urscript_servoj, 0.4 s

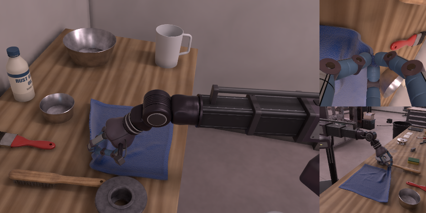R joints -55 104 104 -8 -49 29, 537 647 78, 47 47 -75, 70 32 64, 4, tips 0 -10 146, 8 5 147, -8 6 147. Torso joints 662. Camera -9 881 733, 59 -49 -64, -58 -81 8
servoj([-0.9587, 0.104, 0.104, -0.1480, -0.8542, 0.5033])
rq_move(248)
set_thumb([0.000, -0.010, 0.146])
set_index([0.008, 0.005, 0.147])
set_middle([-0.008, 0.006, 0.147])
set_torso([0.662])

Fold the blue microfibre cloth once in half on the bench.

servoj([-0.9968, 0.057, 0.057, -0.2004, -0.8044, 0.5678])
rq_move(210)
set_thumb([0.000, 0.013, 0.131])
set_index([-0.021, -0.012, 0.123])
set_middle([0.021, -0.012, 0.123])
